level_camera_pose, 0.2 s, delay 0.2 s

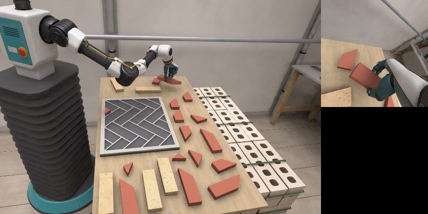R 104 635 1270, 0 99 -13, 51 11 86, 43, tips 15 17 124, 24 76 125, 7 76 125, -10 42 56, -22 42 51. Base. Camera 1616, 5 57 82, 100 -8 0
R526659568500599487551511586043t500500500i500500500m500500500r500500500l500500500 B500500500

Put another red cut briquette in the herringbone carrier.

R522659570493598484574516565029t504535489i498482496m499482495r500499501
